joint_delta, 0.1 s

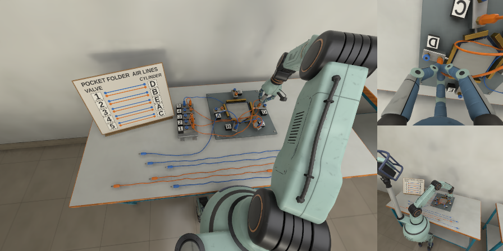R joints 26 51 77 3 48 -102, 539 -268 898, 1 1 -100, 29 96 1, 0, tips 0 -5 147, 3 5 147, -8 7 148. Torso joints 315. Base. Head -5 60. Camera 33 205 1551, 50 -4 -86, -9 -100 0

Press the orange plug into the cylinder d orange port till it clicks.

R500500497499506501500t500499497i501497496m504495495 B500500500
